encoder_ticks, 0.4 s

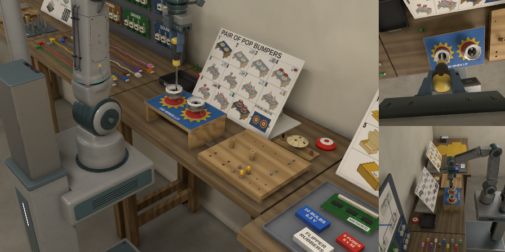R joints -7 -2 3 109 1 74 15, 421 68 265, -2 2 -100, -10 -99 -2, 31. Torso joints 510. Base. Camera -474 -1010 821, 56 63 -53, 75 -66 1
1973,2026,2085,3283,2064,2894,2222,31,510,0,0,2048

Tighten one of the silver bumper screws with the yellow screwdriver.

1977,2023,2087,3286,2069,2890,2456,21,510,0,0,2048
